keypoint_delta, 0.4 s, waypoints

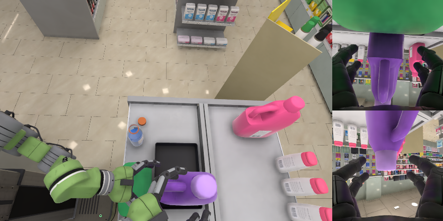R 84 439 -2, 77 49 40, -47 0 88, 80, tips 19 -48 146, 18 48 146, -18 48 147, -18 -48 146. L 4 605 23, 79 61 -2, -1 4 100, 112, tips 19 64 147, 18 -64 147, -18 -64 147, -18 64 146. Camera 799, 7 90 43, 100 -7 0

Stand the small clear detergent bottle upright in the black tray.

R457501504500498519486485521i500500500m500500500r500500500 L447474545487508479534461554t500487500i500519500m500519500r500479500
